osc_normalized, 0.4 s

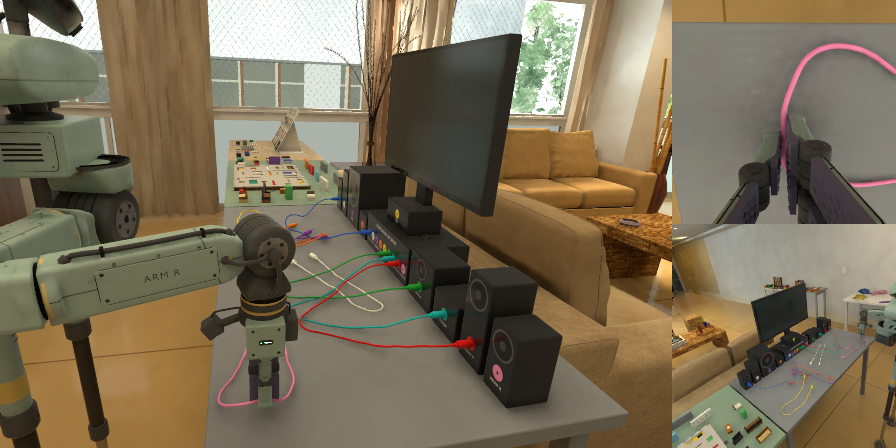R 507 -284 41, -1 1 -100, 0 100 1, 3. Base. Camera 479 -804 487, 23 92 -32, 97 -23 4

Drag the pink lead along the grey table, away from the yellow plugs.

[-0.002, -0.108, -0.086, -0.003, -0.006, 0.000, 0.99, 0.000, 0.000, 0.000]
